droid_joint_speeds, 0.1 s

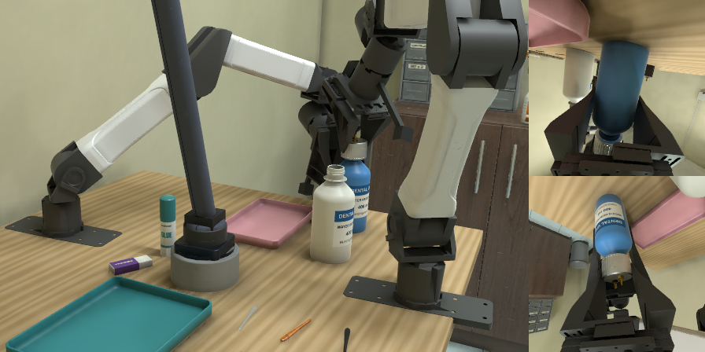R joints 29 -20 117 52 79 -18, 285 -151 155, 35 42 -84, -78 63 -1, 44. L joints 46 53 54 74 21 -92, 290 -146 69, -68 -64 -36, 68 -73 1, 63. Camera -734 -354 403, 90 33 -29, 35 -94 3

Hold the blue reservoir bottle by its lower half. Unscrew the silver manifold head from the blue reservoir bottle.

[-0.29, 0.34, -0.31, 0.52, -0.80, -1.68, 0.55, 0.00, 0.00, 0.00, 0.00, 0.00, -0.02, 0.29]
